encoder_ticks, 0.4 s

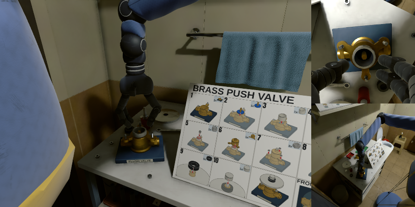R joints 85 19 -110 107 -71 -11 74, 624 20 922, -1 0 -100, -24 97 0, 51, tips 0 -37 177, 15 37 178, -15 36 178. Torso joints 878. Camera 69 -281 1276, 84 36 -42, 37 -93 -4
3016,2259,800,3270,1240,1927,2888,51,0,-37,177,15,37,178,-15,36,178,878

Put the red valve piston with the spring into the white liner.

3028,2239,811,3206,1235,1963,2848,50,0,-37,176,15,35,178,-15,35,178,878
